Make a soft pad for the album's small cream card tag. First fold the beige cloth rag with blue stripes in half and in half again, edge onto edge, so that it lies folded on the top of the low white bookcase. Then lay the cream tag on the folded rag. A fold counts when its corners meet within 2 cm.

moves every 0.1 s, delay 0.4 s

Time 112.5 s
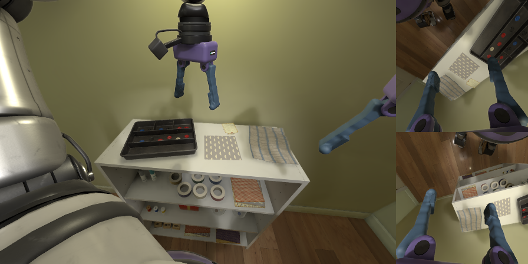C538 R564542283500600500421500561100e616500223 L498539333500600500421500561100e418484324

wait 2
L497499503
L493498506500499499500
L489497510501498498500
L485496513501497497500e483506495
L481496516501497497500e479508494
L477497518501497496500e476513495
L473498520500497496500e473517495
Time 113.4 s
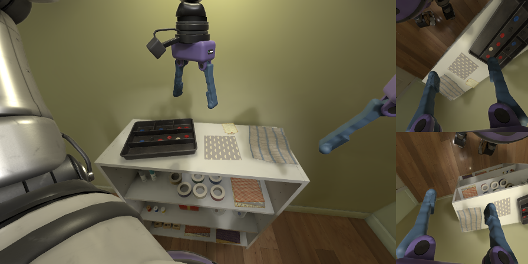C538 R564542283500600500421500561100e616500223 L495538336502600501420501559100e415486323

L469500521500497495500e472521495
L468503520499497495500e471526495
L467507519498498494500e471531496
L468512518498500493500e472536497
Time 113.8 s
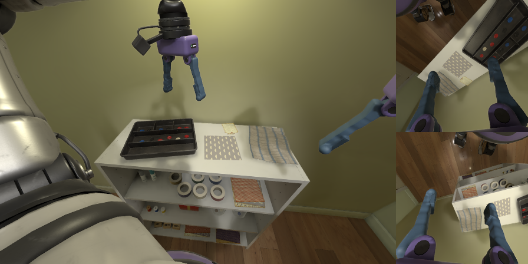C538 R564542283500600500421500561100e616500223 L485537344508600501417506556100e404492321

L471517516498501494500e476540500
L475522514497503494500e480544502
L482527512496505493500e485548505
L490531509495508493500e492551509
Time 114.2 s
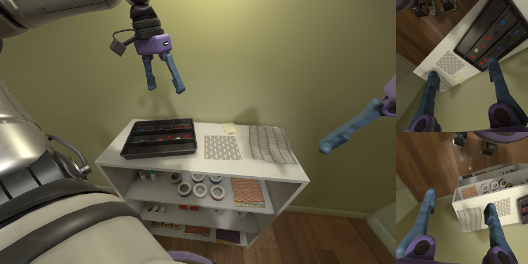C538 R564542283500600500421500561100e616500223 L471540353519598499417516553100e391506320

L499534506495511493500e500551513
L509535504496513493500e506550514
L520533501497516494500e516549520
L530531498498518494500e525546523
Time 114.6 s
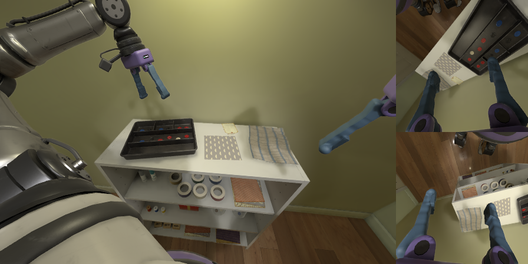C538 R564542283500600500421500561100e616500223 L463551358529595491424529558100e384529322

L543527499499519493500e535543527
L553523501500517492500e541536527
L563517503501515490500e547527527
L571512502501513490500e551518526
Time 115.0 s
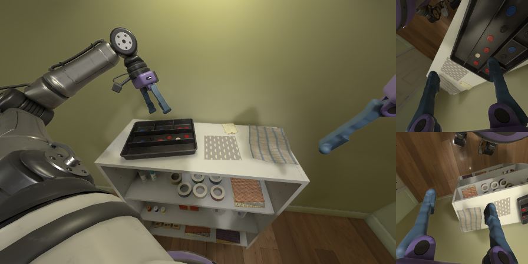C538 R564542283500600500421500561100e616500223 L471566359536591478444540572100e391550331

L575508500503512491500e555509525
L576504496505512493500e556501522
L575501491507511495500e556493519
L571498487509511496500e555488515
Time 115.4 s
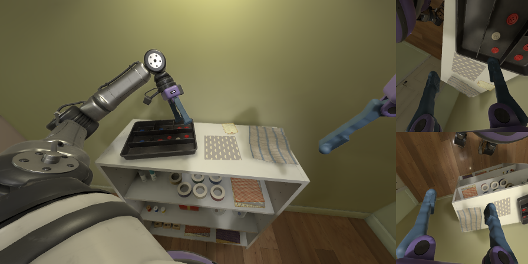C538 R564542283500600500421500561100e616500223 L498574359541586468469546583100e413563343

L566496485511512497500e554483511
L561495484511511498500e549481506
L555496483511509498500e545478503
L548496483511508499500e541477500
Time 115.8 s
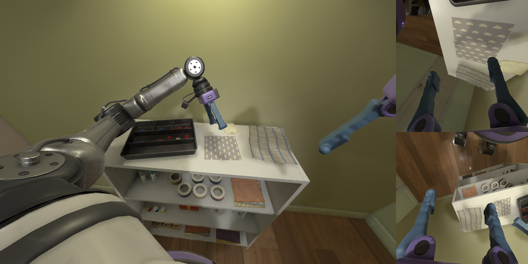C538 R564542283500600500421500561100e616500223 L531575355540586468489539592100e439561351

L542496484511508500500e537478497
L536497486510507500500e534481495
L531497488509505500500e529483494
L526497490508505500500e524483494
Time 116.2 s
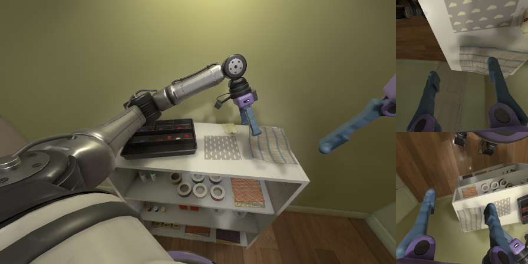C538 R564542283500600500421500561100e616500223 L554573348537590476504524597100e461551353

L521497492507504500500e518484494
L516498494506503500500e513486495
L511498495505502500500
L507499497503501500500
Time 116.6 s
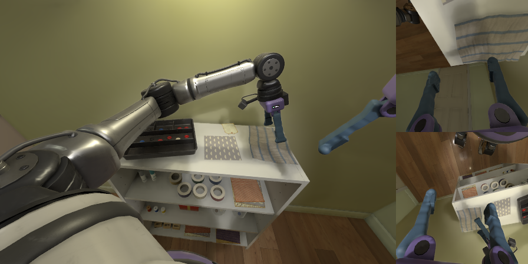C538 R564542283500600500421500561100e616500223 L569572342534593486514509599100e475542350

hold
L501500500
hold
hold
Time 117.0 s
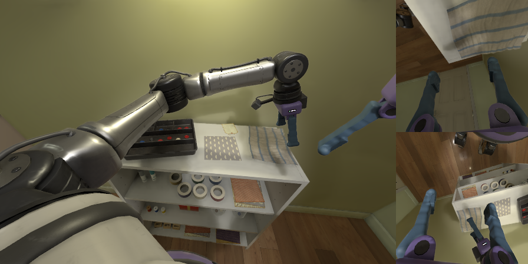C538 R564542283500600500421500561100e616500223 L576572339533594493519501598100e480538348

L500510499501500503460
L499523498502500507460
L499537496503500512460
L499546496503500515460e522509490
L499548495503500515460e523509488
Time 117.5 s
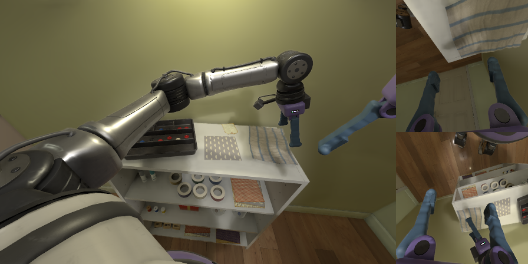C538 R564542283500600500421500561100e616500223 L576572339533594493519500598100e481539348

L499544496503500514468
L499534497503500511500
L499523498502500507500
L500515499
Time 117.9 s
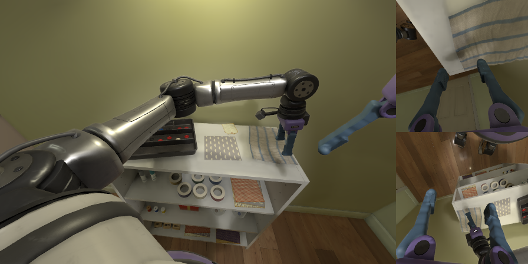C538 R564542283500600500421500561100e616500223 L576589337514599497519500598060e489542343

L500512500
L500506500
hold
hold
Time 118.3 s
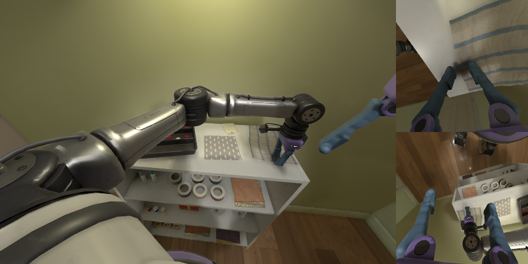C538 R564542283500600500421500561100e616500223 L575603336500600501519499598028e495547339

L500505502499500500493
L500504503499500500486
L500504504
L500504505499500501482
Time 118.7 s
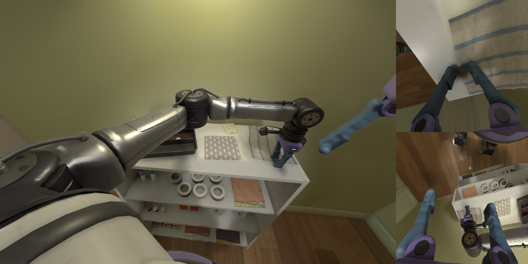C538 R564542283500600500421500561100e616500224 L576604336501600502519498598028e496547340

L501504504
L501504503499500500495
L500504504
L500504505500500500500
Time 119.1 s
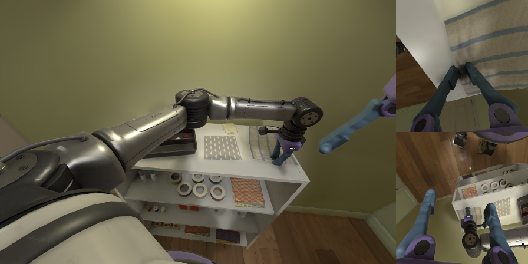C538 R564542283500600500421500561100e616500223 L576604338500600501519499598007e496547339

hold
hold
L500504501
hold
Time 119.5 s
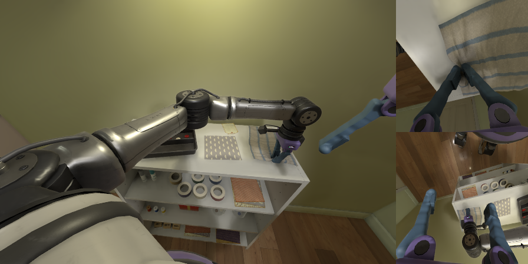C538 R564542283500600500421500561100e616500224 L576604339500600501519499598002e496547339

hold
L497498494
L494491487
L491482481
L489476476
L489476473e493485505
L489477473
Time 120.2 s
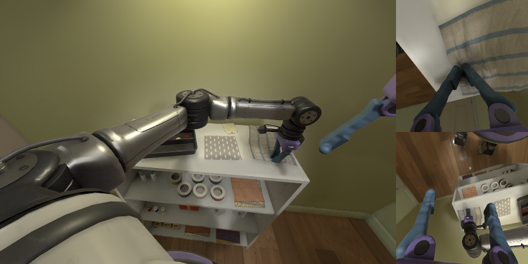C538 R564542283500600500421500561100e616500223 L575603336500600501519499598002e494546340

L490479472
L491481471
L493485475
L495489481
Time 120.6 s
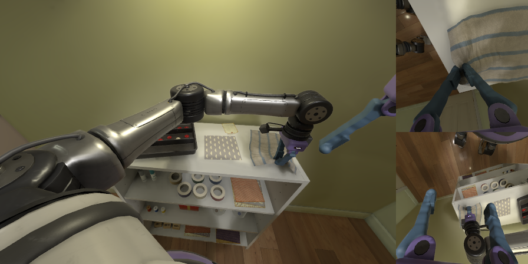C538 R564541283500600500421500561100e616500223 L570592325501600501519498598002e491540342

L497495490
L499499496
hold
L500500500
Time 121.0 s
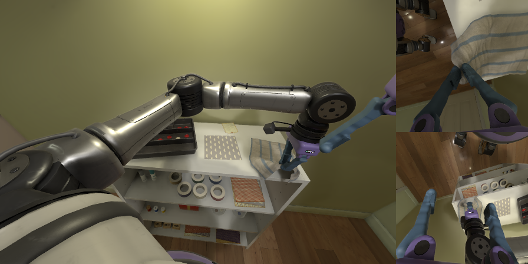C538 R564541283500600500421500561100e616500223 L566585314500600501519499598002e492538342

hold
hold
hold
hold
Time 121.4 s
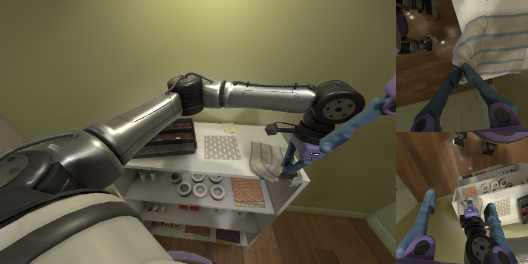C538 R564541283500600500421500561100e616500223 L566584313500600501519499598002e492537342

hold
hold
hold
hold
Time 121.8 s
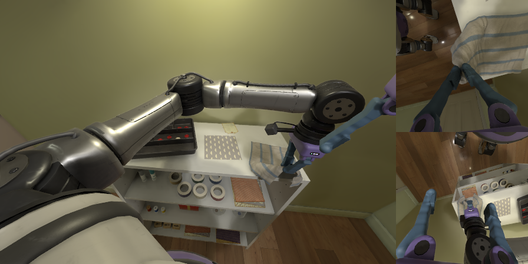C538 R564541283500600500421500561100e616500223 L566584313500600501519499598002e492537342

hold
hold
hold
hold
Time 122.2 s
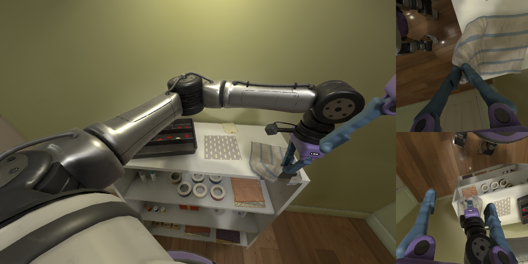C538 R564541283500600500421500561100e616500223 L566584313500600501519499598002e492537342

hold
hold
hold
hold
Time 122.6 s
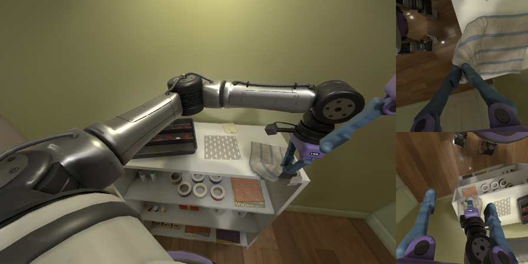C538 R564541283500600500421500561100e616500223 L566584313500600501519499598002e492537342

hold
hold
hold
hold
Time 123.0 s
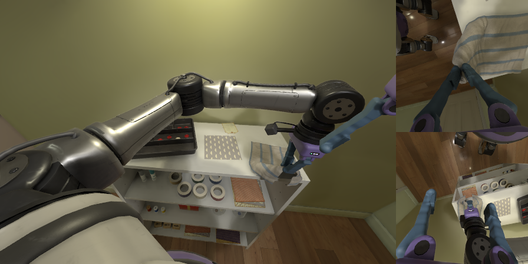C538 R564541283500600500421500561100e616500223 L566584313500600501519499598002e492537342

hold
hold
hold
hold
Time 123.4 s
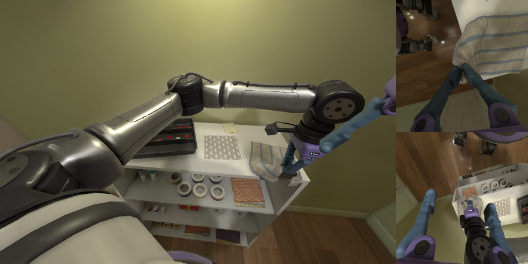C538 R564541283500600500421500561100e616500223 L566584313500600501519499598002e492537342

hold
hold
hold
hold
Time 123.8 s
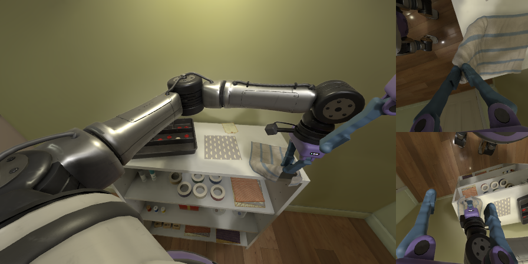C538 R564541283500600500421500561100e616500223 L566584313500600501519499598002e492537342

hold
hold
hold
hold
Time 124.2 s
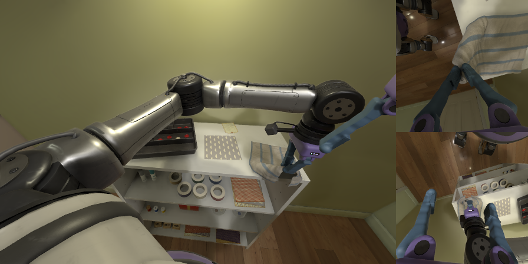C538 R564541283500600500421500561100e616500223 L566584313500600501519499598002e492537342

hold
hold
hold
hold
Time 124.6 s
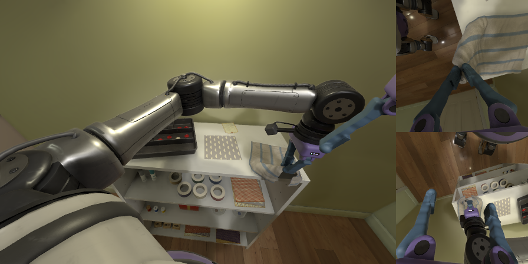C538 R564541283500600500421500561100e616500223 L566584313500600501519499598002e492537342

hold
hold
hold
hold
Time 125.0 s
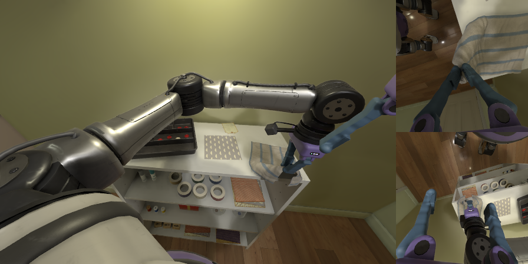C538 R564541283500600500421500561100e616500223 L566584313500600501519499598002e492537342

hold
hold
hold
hold
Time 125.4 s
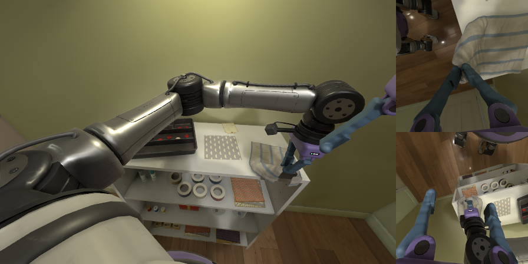C538 R564541283500600500421500561100e616500223 L566584313500600501519499598002e492537342

L504493508500502500500
L508487518499504500500
L512484528499505500500
L514485534499505500500
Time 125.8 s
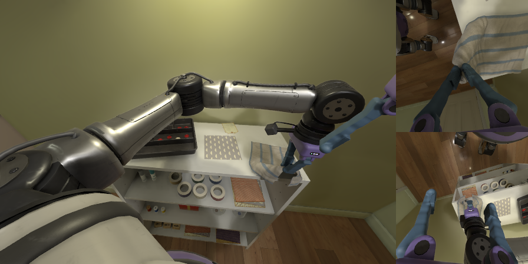C538 R564541283500600500421500561100e616500223 L566584313500600501519499598002e492537342

L514494537497503499500
L512506539496501499500
L510514538496501499500e506505497
L509517534495500499500e507506496
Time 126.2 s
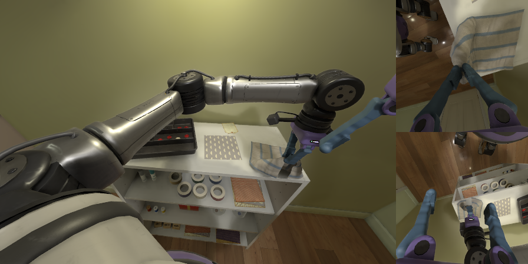C538 R564541283500600500421500561100e616500223 L570579322500600499525501597002e494535341

L508521529495500499500
L508524525496500499500
L506525521497499499500
L505523518497499499500
